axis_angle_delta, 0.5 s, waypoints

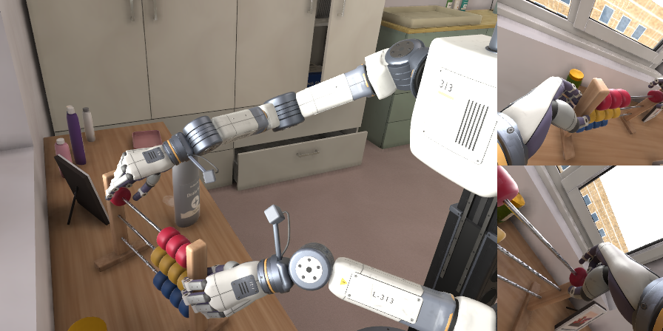R 777 -275 213, 50 -27 -82, 85 30 42, 36, tips 15 12 124, 15 82 125, 6 44 71, -10 41 61, -21 39 57. L 689 -12 173, 28 -80 -53, -94 -33 0, 31, tips 15 -23 124, 21 -69 125, 4 -70 125, -13 -65 121, -27 -66 109. Camera 859 533 749, -38 -78 -50, -91 41 4

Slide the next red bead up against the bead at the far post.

right position: -5.8 16.7 0.0; rotation: 0.86 0.30 0.42 19.6; gripper: 3.6; thumb: 0.0 0.0 0.0; index: 0.0 0.0 0.0; middle: 0.0 -0.1 0.3; ring: 0.0 -0.1 0.5; little: 0.0 0.0 0.3
left position: 0.0 0.0 0.0; gripper: 1.6; thumb: 0.1 -1.3 -0.3; index: 0.0 0.8 -0.2; middle: 0.0 0.3 -0.1; ring: 0.1 0.1 -0.1; little: 0.0 0.0 0.0
